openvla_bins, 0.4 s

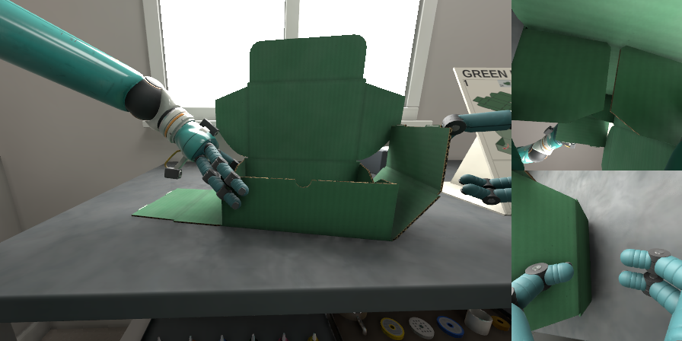R 275 5 291, -43 49 76, 76 65 1, 42, tips 0 -30 129, 12 29 130, -12 28 130. L -15 27 360, 76 65 2, 7 -11 99, 126, tips 0 94 132, 12 -85 139, -12 -94 135. Base. Camera 153, 0 -97 -23

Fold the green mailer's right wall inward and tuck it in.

82 116 134 128 128 129 85 128 128 129 128 128 128 128 128 128 128 128 128 128 128 128 255 128 128 128 128 128 128 128 128 128 128 128 128
